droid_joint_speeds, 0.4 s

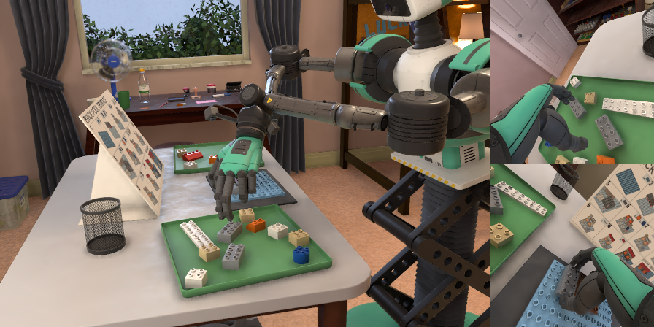R joints 109 49 -110 115 50 -64 81, 546 -140 33, 0 0 -100, 100 -4 0, 59, tips 14 10 124, 23 84 125, 6 84 124, -10 43 56, -22 42 51. L joints 97 27 -85 86 49 -104 104, 615 133 97, 0 1 -100, -64 -77 -1, 76, tips 15 -1 124, 24 -92 125, 6 -92 125, -10 -40 66, -21 -39 60. Torso joints 172. Base. Camera 831 967 459, -26 -92 -30, -96 29 -4

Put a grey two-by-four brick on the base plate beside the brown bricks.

[0.02, 0.00, 0.03, 0.01, 0.05, -0.04, -0.03, 0.51, 0.001, 0.002, 0.002, 0.002, 0.002, 0.002, 0.000, 0.006, 0.003, 0.001, -0.006, 0.024, 0.002, -0.007, 0.020, 0.00, 0.01, 0.00, 0.02, 0.00, -0.01, 0.01, 0.21, 0.000, 0.000, 0.000, 0.000, 0.000, 0.000, 0.000, 0.000, 0.000, 0.000, 0.000, 0.000, 0.000, 0.000, 0.000, 0.002, 0.000, 0.000, 0.000]
